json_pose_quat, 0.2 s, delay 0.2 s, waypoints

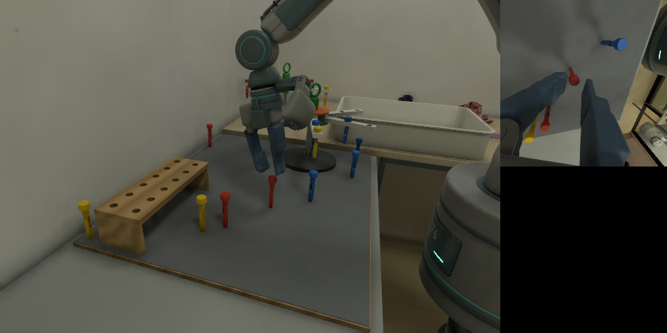R 532 6 119, -23 10 -97, -89 39 25, 28. Base. Camera 485 648 409, 15 -90 -41, -98 -18 3
{"arm": {"position": [0.532, 0.006, 0.119], "rotation": [0.070, 0.542, -0.830, -0.108], "gripper": 0.028}, "base": [0.000, 0.000, 0.000]}

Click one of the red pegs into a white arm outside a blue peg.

{"arm": {"position": [0.533, 0.007, 0.100]}, "base": [0.001, 0.001, 0.000]}
